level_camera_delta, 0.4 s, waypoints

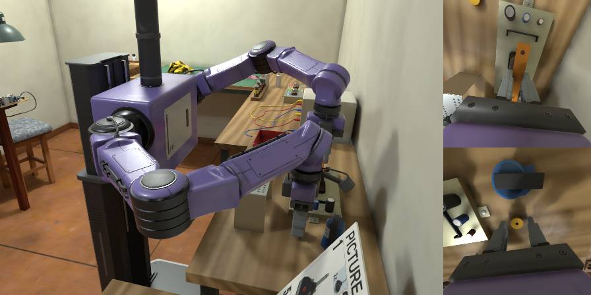R 187 480 642, 0 100 0, -28 0 -96, 42. L 277 397 835, 0 100 0, 97 0 -26, 21. Base. Camera 1329, 1 41 91, 100 -1 0

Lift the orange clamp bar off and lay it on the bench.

R526433488500573500500 L445496527500500500479 B500500500
